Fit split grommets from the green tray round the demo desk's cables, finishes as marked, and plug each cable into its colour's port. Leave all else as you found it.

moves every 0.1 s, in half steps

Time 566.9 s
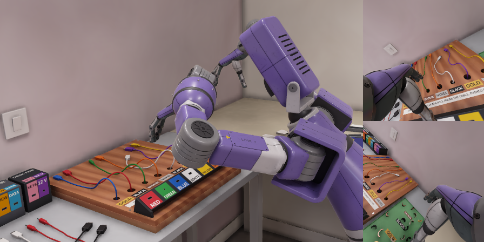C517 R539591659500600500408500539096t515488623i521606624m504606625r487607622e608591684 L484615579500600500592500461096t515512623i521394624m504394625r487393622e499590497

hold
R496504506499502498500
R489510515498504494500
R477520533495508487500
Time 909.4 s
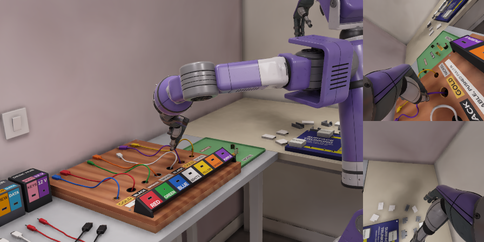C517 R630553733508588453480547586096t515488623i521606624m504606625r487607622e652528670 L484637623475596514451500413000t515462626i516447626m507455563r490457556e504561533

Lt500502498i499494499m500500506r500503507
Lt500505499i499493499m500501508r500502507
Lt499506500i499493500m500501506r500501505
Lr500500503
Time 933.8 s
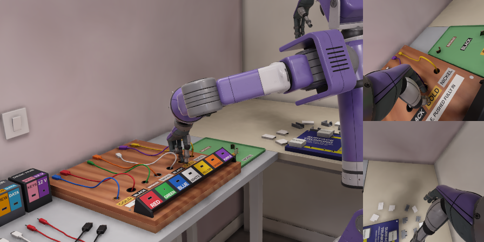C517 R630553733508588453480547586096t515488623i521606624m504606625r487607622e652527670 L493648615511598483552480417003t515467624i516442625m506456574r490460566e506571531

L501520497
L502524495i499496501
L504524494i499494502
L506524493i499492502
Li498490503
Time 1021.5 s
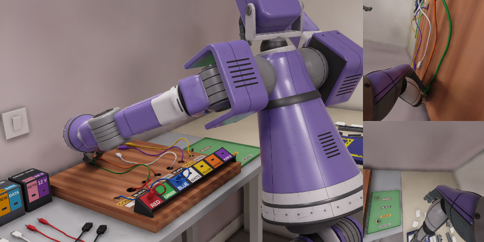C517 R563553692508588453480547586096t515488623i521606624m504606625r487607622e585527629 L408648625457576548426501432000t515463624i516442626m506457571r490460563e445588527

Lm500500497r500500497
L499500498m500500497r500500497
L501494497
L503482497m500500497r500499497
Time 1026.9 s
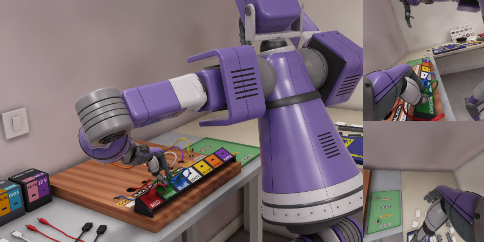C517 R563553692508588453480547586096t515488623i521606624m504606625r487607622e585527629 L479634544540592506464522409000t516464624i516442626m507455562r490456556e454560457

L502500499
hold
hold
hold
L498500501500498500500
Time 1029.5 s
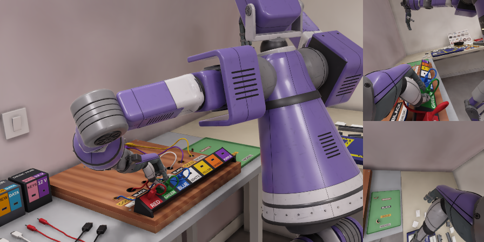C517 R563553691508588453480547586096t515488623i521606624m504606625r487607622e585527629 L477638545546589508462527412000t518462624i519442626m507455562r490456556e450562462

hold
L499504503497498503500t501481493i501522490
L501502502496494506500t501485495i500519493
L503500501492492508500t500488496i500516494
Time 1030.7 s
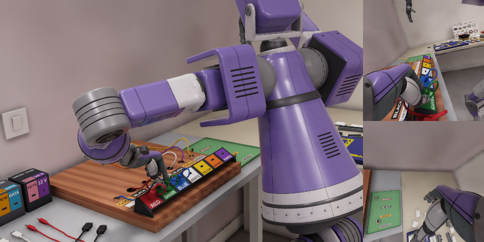C517 R563553692508588453480547586096t515488623i521606624m504606625r487607622e585527629 L477637545539592503466517407001t516465624i516442626m507456566r490458558e452560459

Lt501495499i501504499m500500501
Lt500498500i500501500m500500499r500500499
Lt500501500i500499500m500500499
hold
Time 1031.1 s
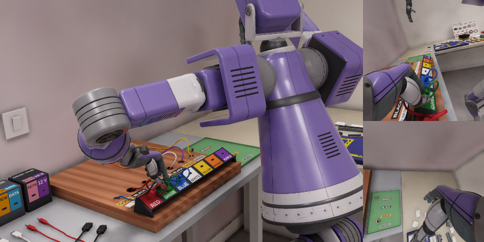C517 R563553692508588453480547586096t515488623i521606624m504606625r487607622e585527629 L477637545539592503466517407003t516466625i516440626m507456566r490459558e452560459

Lt500502500i499498500
Lt500503500i499498500
Li499497500
Lt500501500m500500502r500500502
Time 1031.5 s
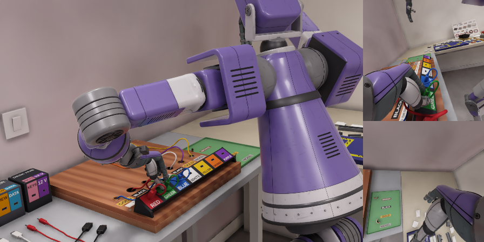C517 R563553692508588453480547586096t515488623i521606624m504606625r487607622e585527629 L477637545539592503467517407007t516469625i515438626m507456566r490459558e452560459

Lr500501505
Lt499500500m500500502r500501506
Li500500499m500500502r500501505
hold
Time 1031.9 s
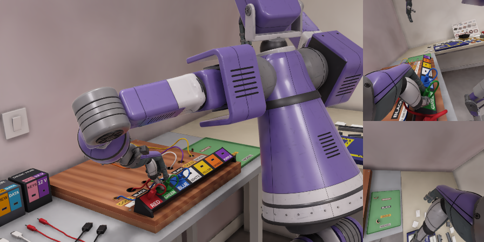C517 R563553692508588453480547586096t515488623i521606624m504606625r487607622e585527629 L477637545539592503467517407007t515469625i515437626m507456569r490460565e452560459

Lm500500502
L502498499m499500502r500500501
L504494498m499500502
L505490496m500500502
L507486495m500500502
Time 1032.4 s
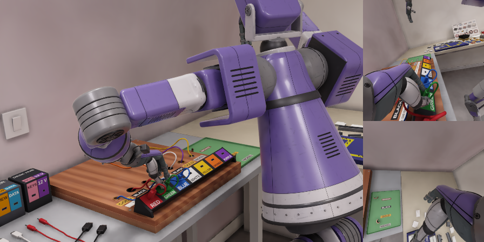C517 R563553692508588453480547586096t515488623i521606624m504606625r487607622e585527629 L478636545539592503467517407007t515469625i515437625m506456571r490460566e453560458

L508484494m500500502
L508484494499500498500i500501500m500500502
L507486495m500500502
L503492497
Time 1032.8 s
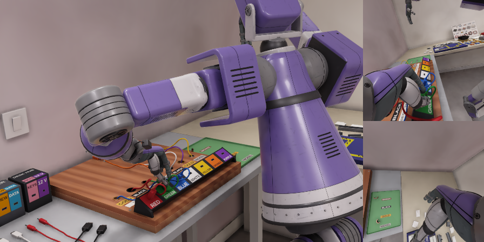C517 R563553692508588453480547586096t515488623i521606624m504606625r487607622e585527629 L479633543539592503467517407007t515469625i515438625m506456574r490460566e455558456

hold
hold
L501498502t500497500i500502500
Lt500494500i501504500
L501500502i501504500
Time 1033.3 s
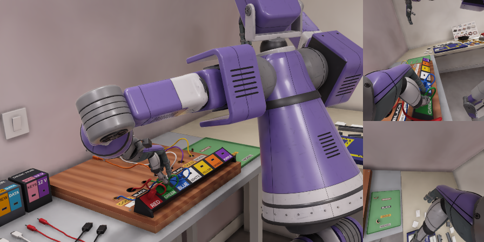C517 R563553692508588453480547586096t515488623i521606624m504606625r487607622e585527629 L479632543540592503467517407003t515466625i516440625m506456574r490460566e455558456

Lt500495500i501505500
Lt500495500i500504500
Lt500499500i500505500
Lt500496498i500504498
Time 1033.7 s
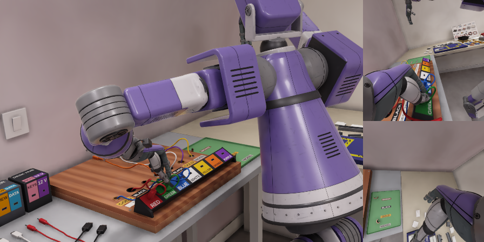C517 R563553692508588453480547586096t515488623i521606624m504606625r487607622e585527629 L480632543540592503467517407000t516462625i516443626m506456574r490460566e455558456

Lt501489496i502510496m500500497r500499498
Lt501480493i503517493r500500497
Lt501486496i502512496m500500497r500500497
Lt500492498i501507498m500500497r500500497
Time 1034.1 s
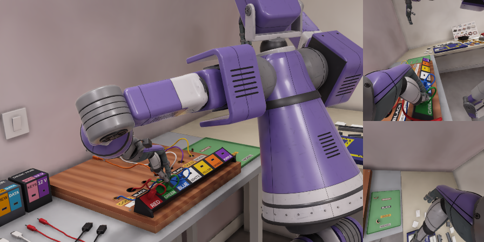C517 R563553692508588453480547586096t515488623i521606624m504606625r487607622e585527629 L480632543540592503467517407000t516461625i516445625m506456571r490460563e455558456

Lm500500497r500500497
Lm500500497r500500497
Lm500500497r500499497
L498502501
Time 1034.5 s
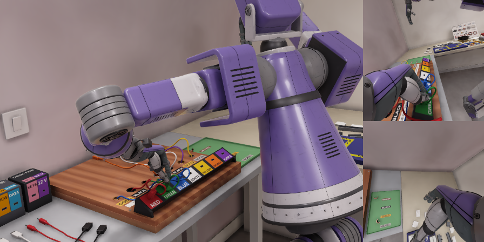C517 R563553692508588453480547586096t515488623i521606624m504606625r487607622e585527629 L480632543540592503467517407000t516461625i516444626m506456567r490459559e455558456

L497506503m500500497
L497508503r500499499
Lm500500499r500499500
L494506502500500500500m500500501
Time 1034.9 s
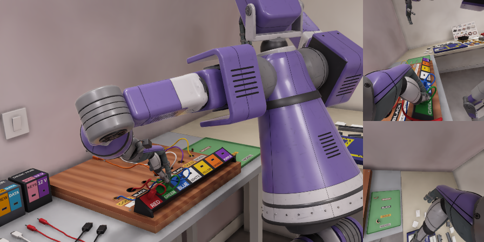C517 R563553691508588453480547586096t515488623i521606624m504606625r487607622e585527629 L480632544540592503466517407000t517461625i516445626m506456565r490458558e454559457

Lm500500502r500500501
L496506502r500501502
Lm500500502
hold
L496506502r500500501
L494506502m500500501
L494508502
L493508503
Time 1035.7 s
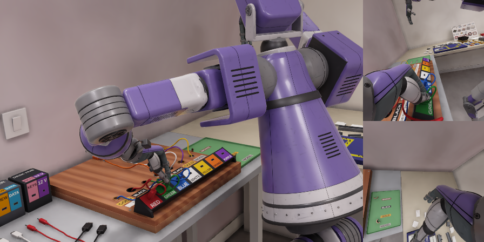C517 R563553691508588453480547586096t515488623i521606624m504606625r487607622e585527629 L479633544540592503466517407000t517461625i516445625m507456569r490459561e454559457

hold
L493508503
hold
hold
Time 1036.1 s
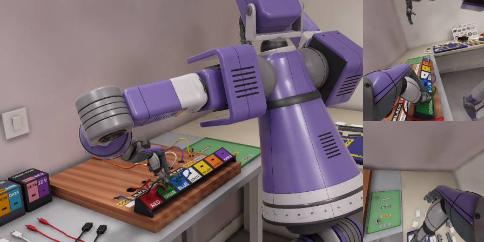C517 R564553691508588453480547586096t515488623i521606624m504606625r487607622e585527629 L479633544540591502466517407000t518461625i516445625m507456569r490459561e454559457

hold
L494510500
L494512500
L492512501
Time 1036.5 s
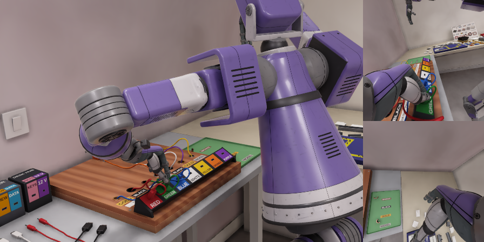C517 R564553691508588453480547586096t515488623i521606624m504606625r487607622e585527629 L479633544540591503466517407000t518461625i516445625m507456569r490459561e454559457

L492512501
hold
hold
L493514503
hold
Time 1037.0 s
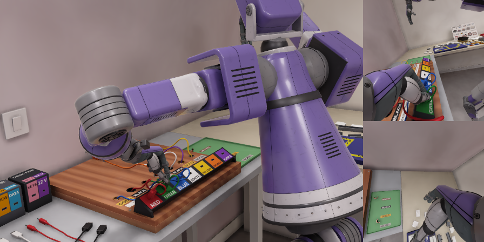C517 R564553691508588453480547586096t515488623i521606624m504606625r487607622e585527629 L479633544541591503466518408000t518461625i516445625m507456569r490459561e453559457

L491514504
L491516504
hold
hold
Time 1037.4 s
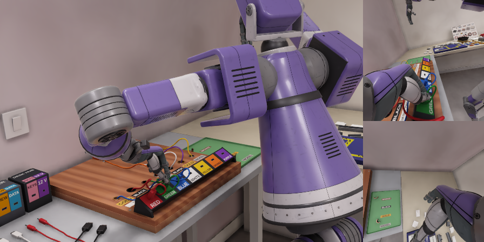C517 R564553691508588453480547586096t515488623i521606624m504606625r487607622e585527629 L479633544541591503466518408000t519461625i517445625m507456569r490459561e453559458

L488516503
L488518503
L488518503
L486520503
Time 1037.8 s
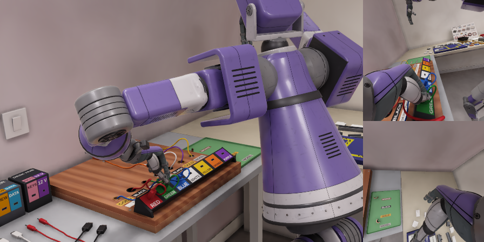C517 R564553691508588453480547586096t515488623i521606624m504606625r487607622e585527629 L479633544541591503466518408000t519461625i517445625m507456569r490459561e453559458

hold
hold
L487520501
L486520502
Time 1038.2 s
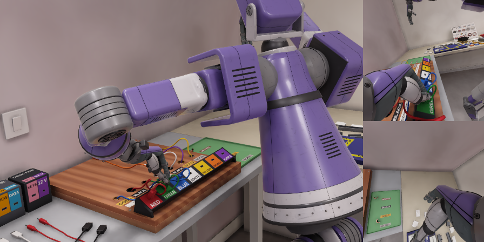C517 R564553691508588453480547586096t515488623i521606624m504606625r487607622e585527629 L478633544541591503466518408000t520461625i517445625m507456569r490459561e453559458

hold
L484522502
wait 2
L486522502
hold
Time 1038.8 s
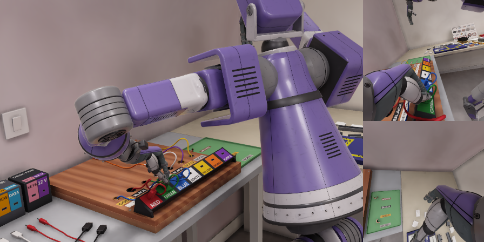C517 R564553691508588453480547586096t515488623i521606624m504606625r487607622e585527629 L478633544541591503466518408000t520461625i517445625m507456569r490459561e453559458

hold
hold
L488524503
hold
hold
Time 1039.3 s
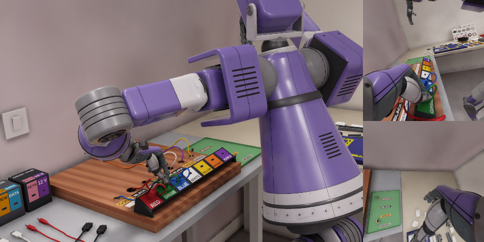C517 R564553691508588453480547586096t515488623i521606624m504606625r487607622e585527629 L478633544541591503466518408000t521461625i517445625m507456569r490459561e453559458

hold
hold
L486522503
hold
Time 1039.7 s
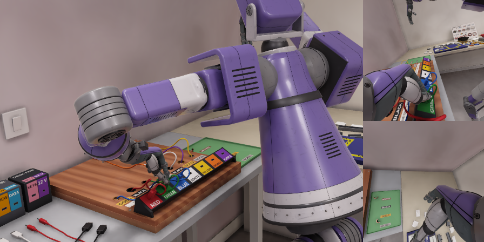C517 R564553691508588453480547586096t515488623i521606624m504606625r487607622e585527629 L478634544541591503466518408000t521461625i517444625m507456569r490459561e453559458

hold
L487520501
L487518501
L489514500
L493508499
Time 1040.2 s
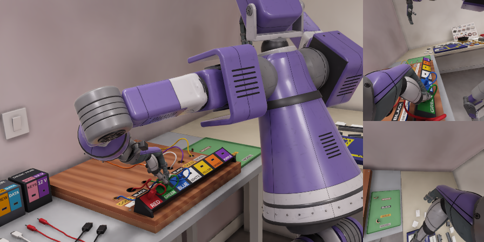C517 R564553691508588453480547586096t515488623i521606624m504606625r487607622e585527629 L478633544541591503466518408000t520461625i517444625m507456569r490459561e453559458

L495504498
L497502497
L497500497
hold
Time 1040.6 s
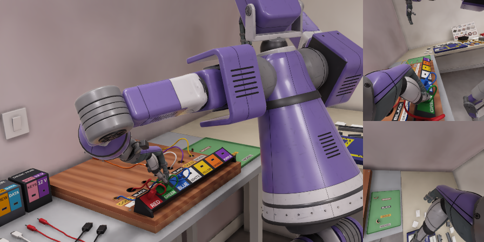C517 R563553692508588453480547586096t515488623i521606624m504606625r487607622e585527629 L478633544540592503466518408000t519461625i516445625m507456569r490459561e454559457

L497502499
hold
hold
L500500500500500500500
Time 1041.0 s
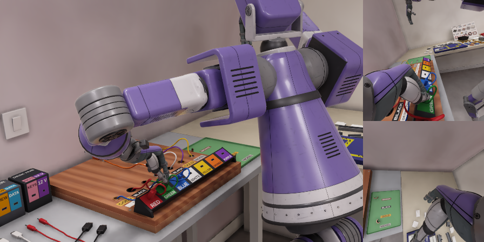C517 R563553691508588453480547586096t515488623i521606624m504606625r487607622e585527629 L478633544540592503466517407000t518460625i516444626m507456569r490459561e454559457

hold
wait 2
L500500500
hold
hold
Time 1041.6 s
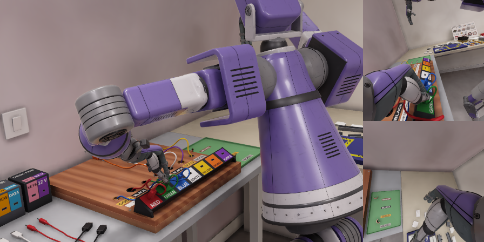C517 R563553692508588453480547586096t515488623i521606624m504606625r487607622e585527629 L478632544540592503466518408000t518460625i516444626m507456569r490459561e454558457

hold
Lt498492497
Lt498494498i501506498m500500501r500500501
Lt498501499i500499499m500500502r500501503
Lt497509500i499493500m500501504r500501505
Lt498510500i499491500m500501504
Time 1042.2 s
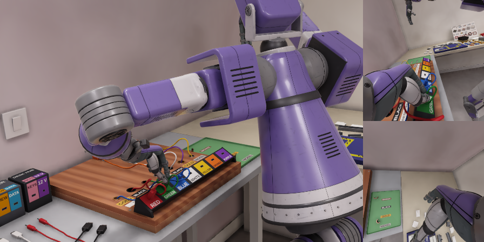C517 R563553692508588453480547586096t515488623i521606624m504606625r487607622e585527629 L478632544540592503466518408002t516465624i516441625m507457572r490460565e454558457

Lt498510500i499491501m500500502
Lt499504500i499496500m500500502
Lt500501500i500499500
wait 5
L496498500
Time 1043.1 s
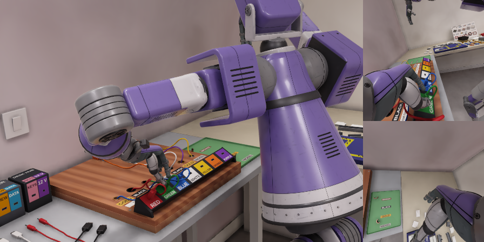C517 R563553692508588453480547586096t515488623i521606624m504606625r487607622e585527629 L478632544540592503466518408011t515471625i515435625m507457575r490460566e454558457

L489492500
L484478498
L482464499
L484464498
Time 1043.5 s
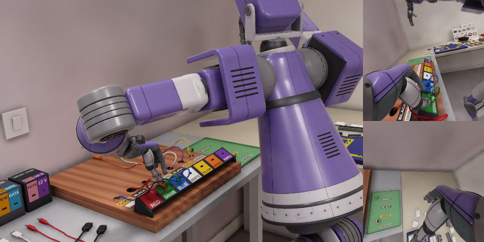C517 R563553692508588453480547586096t515488623i521606624m504606625r487607622e585527629 L475628543540592503466518408011t515471625i515435625m507457575r490460566e456558455

L487472499
L492484501
hold
L500500500
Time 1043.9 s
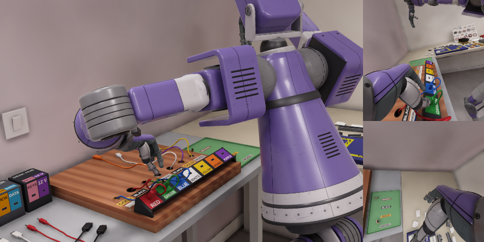C517 R563553692508588453480547586096t515488623i521606624m504606625r487607622e585527629 L473624543540592503466517408011t515471625i515435625m507457575r490460566e456557454

hold
hold
L500504500
L501508502
L503520503
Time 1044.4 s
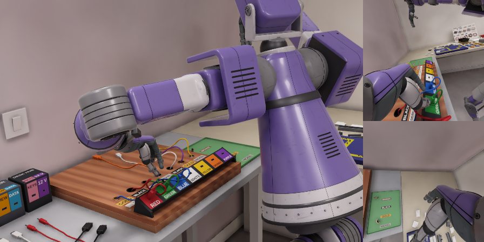C517 R563553692508588453480547586096t515488623i521606624m504606625r487607622e585527629 L474625544540592503466518407011t515471625i515435625m507457575r490460566e456557454

L507532506498500501500
L509536505
L510538504
L510534502
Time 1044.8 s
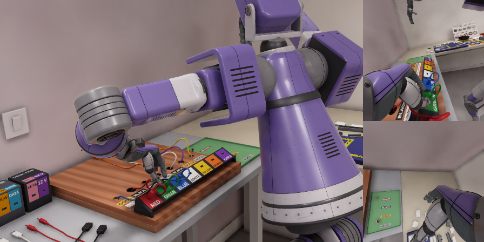C517 R563553692508588453480547586096t515488623i521606624m504606625r487607622e585527629 L476633545540592502466517407011t515471625i515435625m507457575r490460566e453559458

L510530502
L509522501
L506512500
L504506500
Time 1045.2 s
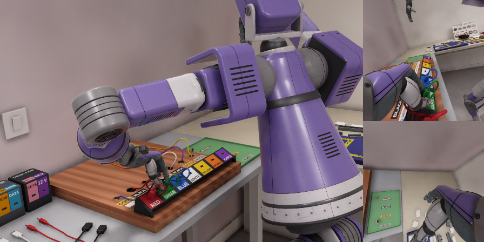C517 R563553692508588453480547586096t515488623i521606624m504606625r487607622e585527629 L477637545540592502466517407011t515471625i515435625m507457575r490460566e452560460

hold
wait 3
Lt500496500i500503500
Lt500494500i500505500
Lt500494500i500505500
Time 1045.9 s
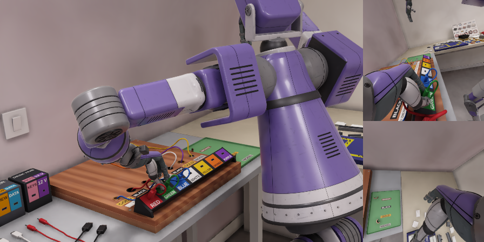C517 R563553692508588453480547586096t515488623i521606624m504606625r487607622e585527629 L477637545540592502466517407006t515468625i515438626m507457575r490460566e452560460

Lt500495500i501505500
Lt500495500i501505500
Lt500494498i501506498m500500499
Lt501484493i502517493m500500497r500500498
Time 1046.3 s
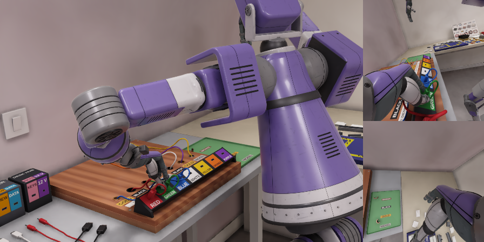C517 R563553692508588453480547586096t515488623i521606624m504606625r487607622e585527629 L477637545540592502466517407001t515464625i516441626m507457575r490460566e452560460

Lt503474488i505526487r500500497
Lt504472487i506527486m500500497r500500497
Li505527487m500500497r500500497
Lm500500497r500500497
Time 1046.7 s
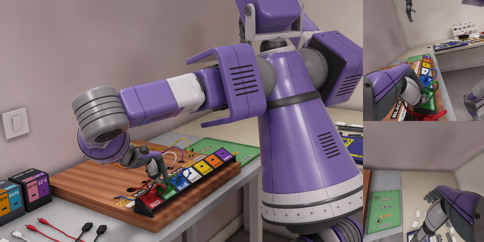C517 R563553692508588453480547586096t515488623i521606624m504606625r487607622e585527629 L477637545540592502466517407000t515463624i516442625m507457571r490460562e452560460

Lm500500497r500500497
Lm500500497r500499497
hold
Lm500500497r500499497
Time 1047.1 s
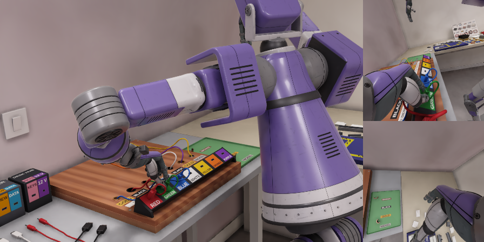C517 R563553692508588453480547586096t515488623i521606624m504606625r487607622e585527629 L477637545540592502466517407000t515463624i517442625m507456567r490459558e452560460

hold
Lm500500497r500499498
hold
hold
Lt505473488m500499499r500499500
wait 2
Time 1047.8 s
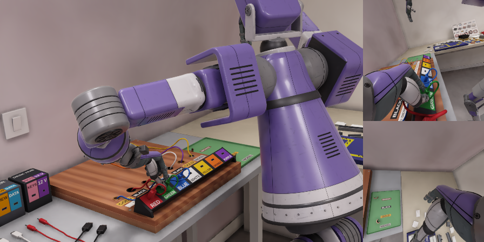C517 R563553692508588453480547586096t515488623i521606624m504606625r487607622e585527629 L477637545540592502466517407000t515463624i517442625m507455563r490457556e452560460

L501498502
L503496501498498501500
L503494501496498502500
L504494500497496503500
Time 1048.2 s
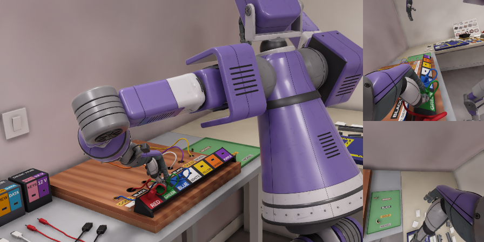C517 R563553692508588453480547586096t515488623i521606624m504606625r487607622e585527629 L478636545539592501467515407000t515463624i517442625m507455563r490457556e452559460

L506492500497496503500
L506492498496498502500
L506492498
L504492498
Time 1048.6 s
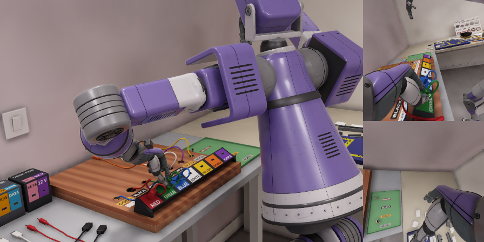C517 R563553692508588453480547586096t515488623i521606624m504606625r487607622e585527629 L479635544538593500469513406000t515463624i517442625m507455563r490457556e453558459

L501494497504502498500
L500494496505504496500
L498496496505504496500
L499498498
